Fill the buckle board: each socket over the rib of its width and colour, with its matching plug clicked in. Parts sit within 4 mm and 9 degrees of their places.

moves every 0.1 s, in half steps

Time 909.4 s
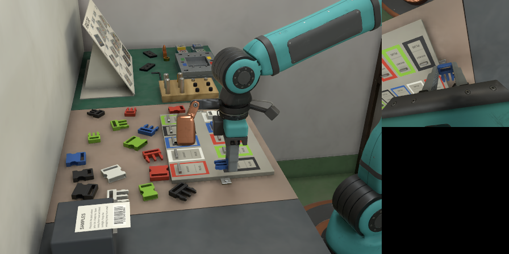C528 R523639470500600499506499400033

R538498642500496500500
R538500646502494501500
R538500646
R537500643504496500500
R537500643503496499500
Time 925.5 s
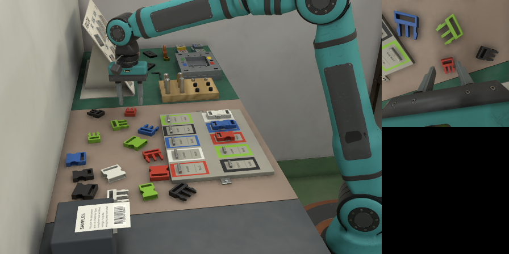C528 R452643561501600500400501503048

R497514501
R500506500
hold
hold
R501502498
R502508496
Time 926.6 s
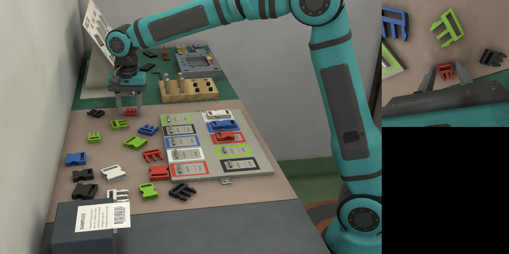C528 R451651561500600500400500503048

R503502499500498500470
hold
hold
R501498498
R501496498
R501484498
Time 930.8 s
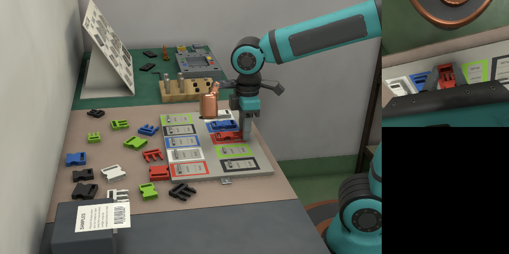C528 R536649520500600500513500401033

R469500495
R471500496
R475498498
R483500499
hold
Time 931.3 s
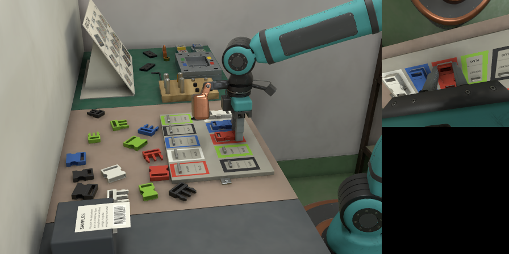C528 R531649520501600500514500401033

R500500500
R506500501
R508498501
R508498501
hold
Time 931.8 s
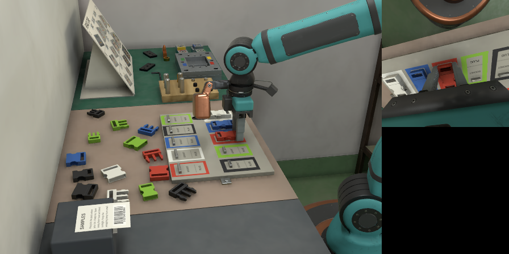C528 R532649520499600500514500401033

hold
R502498501
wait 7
R502498501500500500511
hold
hold
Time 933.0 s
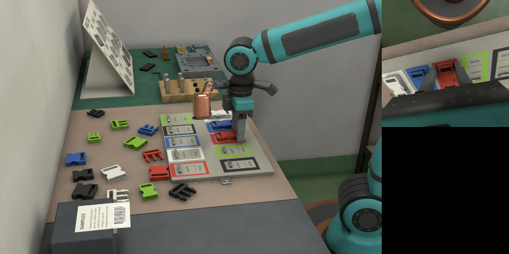C528 R532649520500600500514500401044

R503490499
R504478500
R503464497500502500500
R496456494500508500505
R479462478500520500500
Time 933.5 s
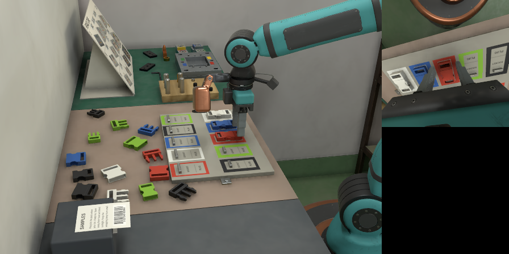C528 R531643519499600500511500401049

R459476460500536500500
R434490436500550500500
R410496416500560500500
R395498401498566499500
R389498391498568499500
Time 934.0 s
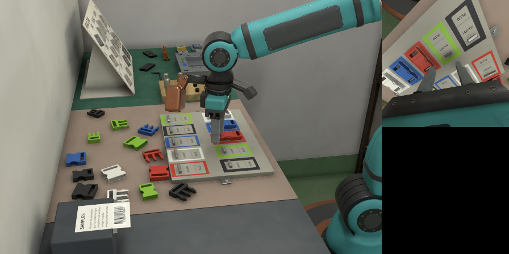C528 R514641503500600500470500405049

R387498389499570502500
R386498388499570502500
R386498388499568502500
R384498387497568501500
R390498392497568501500
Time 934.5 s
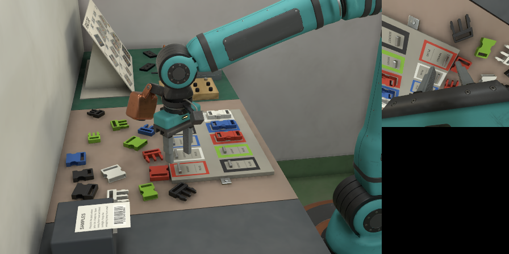C528 R489641478500600500426500433049

R397498402499568502500
R416500419499560502500
R437506439499548502500
R462512463497532501500
R482518481497518501500
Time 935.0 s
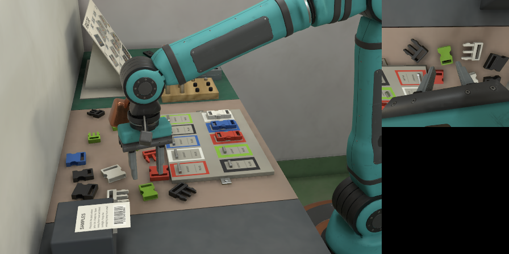C528 R473643462499600500406500466049

R494518493
R500512500500502500500
hold
hold
hold
R503502499
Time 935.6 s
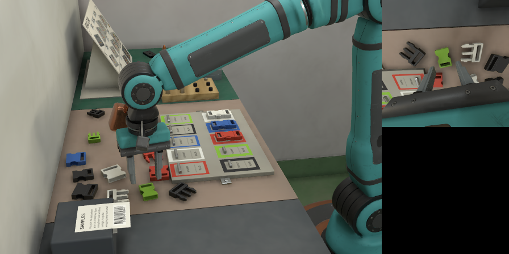C528 R472645462500600500405500468049

R503508499500498500500
R503522499
R503532499
R503532499
R503524499
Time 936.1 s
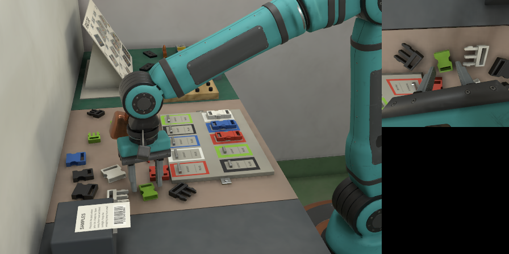C528 R473651462500600500406500467049

hold
R502504501500500500475
hold
hold
hold
hold
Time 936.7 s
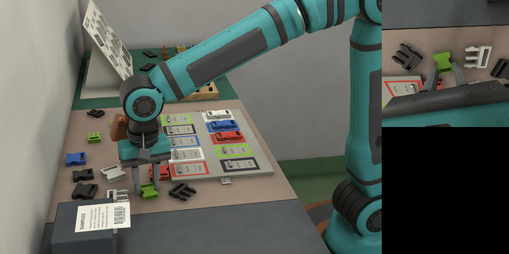C528 R473652462500600500406500467033

R500488500
R502474501500498500500
R505448502500494500500
R514430508500488500500
R530434522500472500500
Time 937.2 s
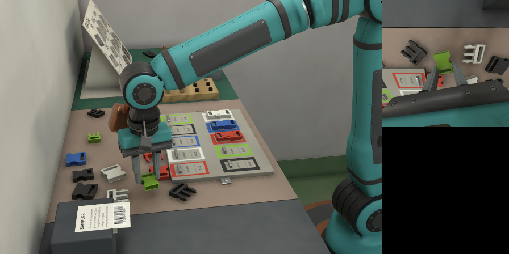C528 R474643462500600500407500463033

R550452540500454500500
R576478560500436500500
R597488576500424500500
R614496588500418500500
R621498593500416500500
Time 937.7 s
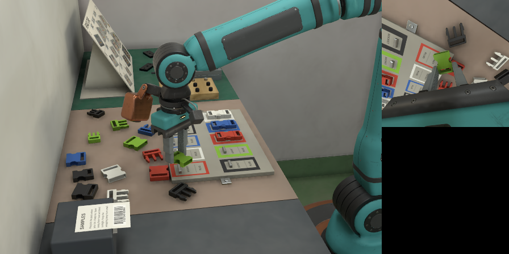C528 R492639478500600500439499421033

R623498596500414500500
R620498595502414501500
R610500586502416501500
R597504576503422499500
R573514557501436498500
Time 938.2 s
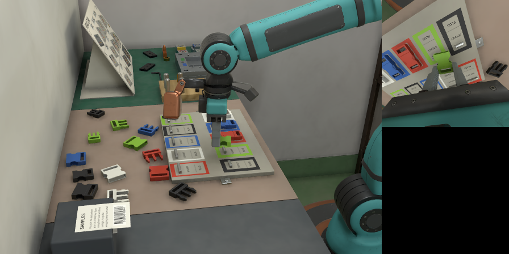C528 R517640497500600500498500400033

R551522538501454498500
R526528520500472500500
R513526510
R503516503
hold
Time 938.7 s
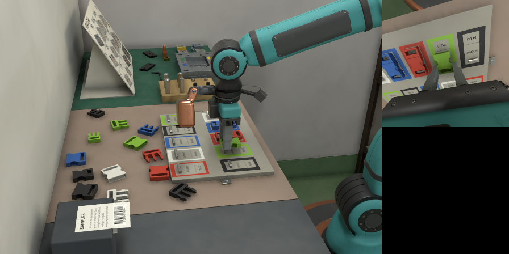C528 R521645501500600500515500401033

hold
R503498499
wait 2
R503502499
R501506498
R501514498
R501518498
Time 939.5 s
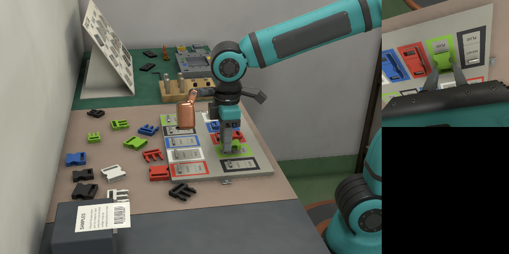C528 R521646501500600500514500401033

R502516501
R502510501
hold
hold
hold
R503498499500500500510
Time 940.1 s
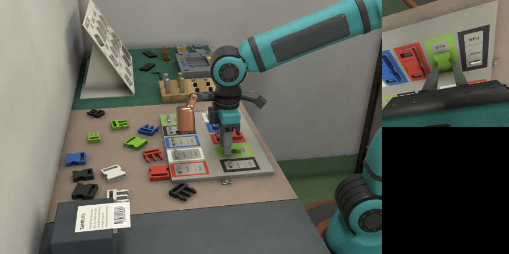C528 R521649501500600500514500401033

hold
hold
hold
R500492500
R500480500
R497466501500502500500
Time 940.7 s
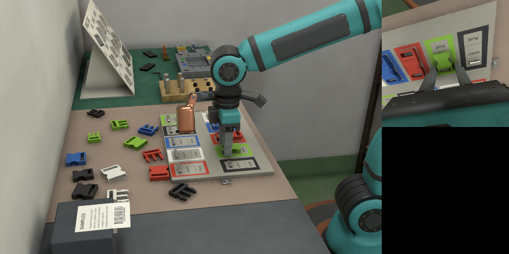C528 R521648501500600500514500401043

R492456503500506500500
R475460506500516500505
R451476511500530500500
R419490519500546500500
R390498526500556500500
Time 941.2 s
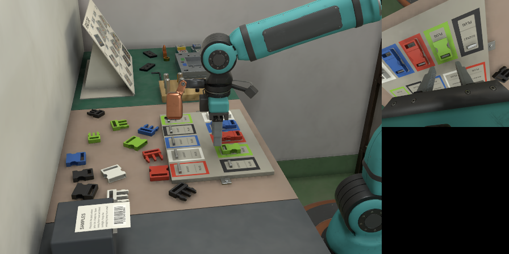C528 R513641502500600500498500400048

R368498531502562501500
R356498534502564501500
R351498535502564501500
R349498536500564500500
R349498536500564500500
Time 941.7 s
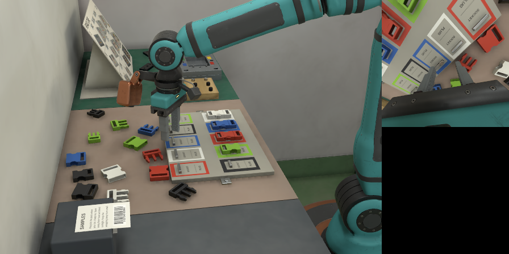C528 R482641509501600500451500413048

R350498536502566501500
R351498535501564503500
R352498533501564503500
R357498531501564503500
R369498529502562501500
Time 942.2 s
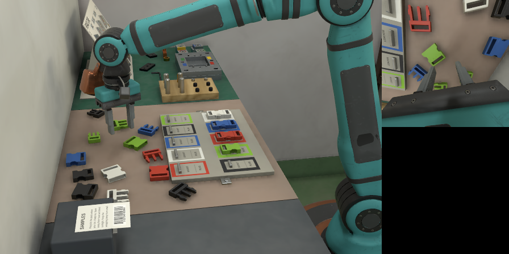C528 R448641517500600500415500447048

R394500523502554501500
R425506517500542500500
R456512511499528502500
R481518504499516502500
R493518501
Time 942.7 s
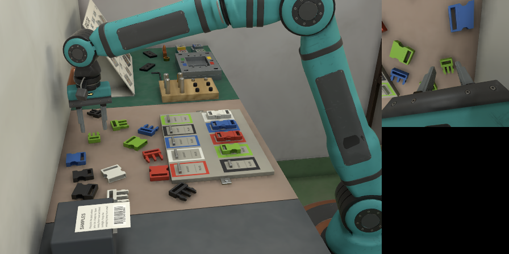C528 R431644521500600500403500476048

hold
R501502498
hold
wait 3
R503496497
hold
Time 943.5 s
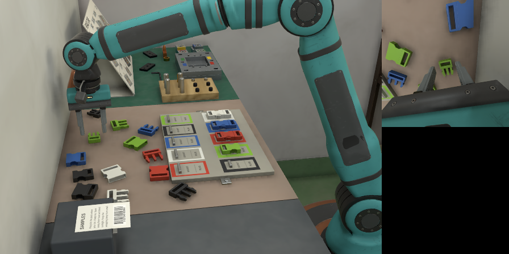C528 R431645520500600500403500476048

hold
hold
R501502498
R501508498
R502520496
R503530497
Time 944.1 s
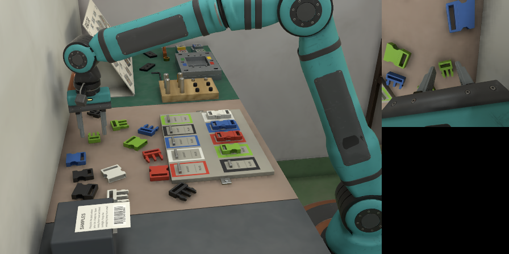C528 R431648520500600500403500476048

R503530497
R503522499
R501510498
R503504499502502501470
hold
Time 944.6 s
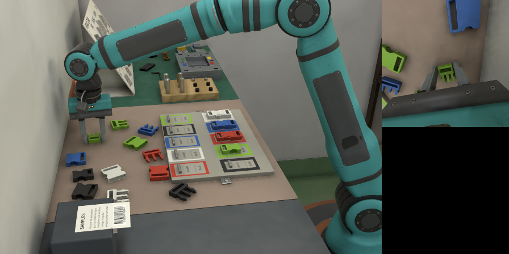C528 R431652520500600500403500477034

hold
hold
R501494498
R501484498
R503468499500498500500
R510442498500494500500
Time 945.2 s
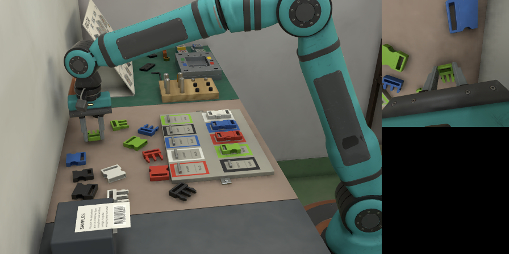C528 R431649520500600501403500476033

R521426496500490500500
R550434491500478500500
R580458487500466500500
R613480482500454500500
R637490478500448500500
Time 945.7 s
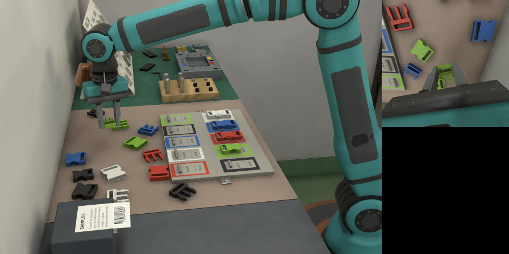C528 R446639518500600500411500455033

R656496475500444500500
R662498476500444500500
R662498476501444498500
R660498475501446498500
R661498473499446497500
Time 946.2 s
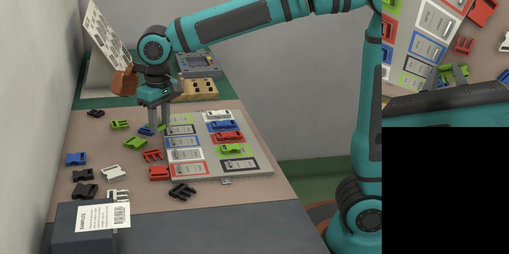C528 R481639513500600501438500422033

R663496474498444499500
R663496474498444499500
R662496476500444500500
R662498476501446498500
R660498475501446498500
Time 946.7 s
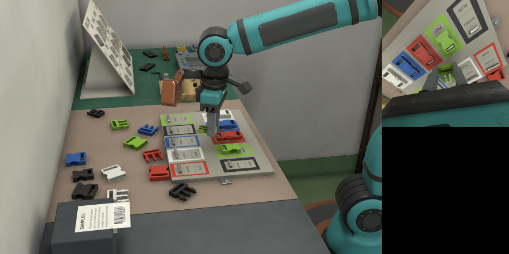C528 R517639508500600501477500403033

R650498477501446498500
R636500479500448500500
R608510484498456499500
R577522488498466499500
R544530495499478497500
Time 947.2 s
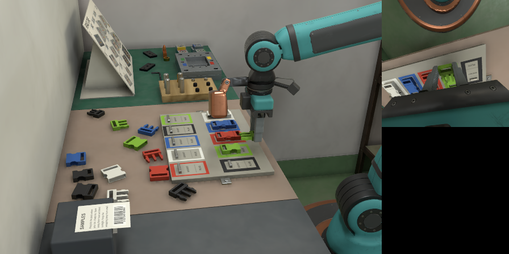C528 R543642504500600500511500401033

R521528498
R506520501
R500508500
hold
hold
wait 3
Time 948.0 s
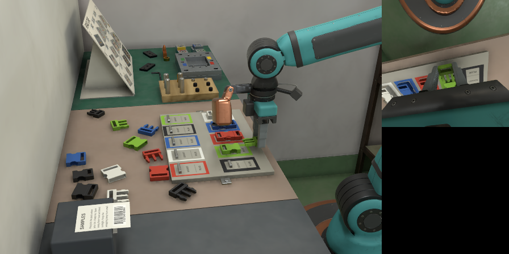C528 R544645504500600500514500401033

hold
R501500503
hold
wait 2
R502502501
R502506501
